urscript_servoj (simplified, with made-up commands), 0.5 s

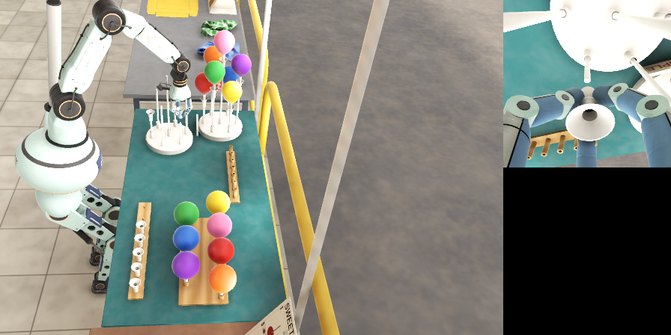R joints -10 16 112 -3 43 -22, 419 73 202, 0 0 -100, 84 55 0, 11, tips 0 -12 146, 13 7 146, -12 6 146. Torso joints 252. Base. Camera 143 -1703 1435, 26 72 -65, 96 -27 8
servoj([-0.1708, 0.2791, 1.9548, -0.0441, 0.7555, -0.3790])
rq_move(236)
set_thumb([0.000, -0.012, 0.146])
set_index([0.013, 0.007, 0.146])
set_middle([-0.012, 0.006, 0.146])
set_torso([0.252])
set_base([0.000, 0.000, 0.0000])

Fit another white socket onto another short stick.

servoj([-0.1675, 0.3016, 1.9708, -0.0422, 0.7149, -0.3825])
rq_move(255)
set_thumb([0.000, -0.002, 0.140])
set_index([0.000, 0.001, 0.139])
set_middle([0.002, -0.002, 0.138])
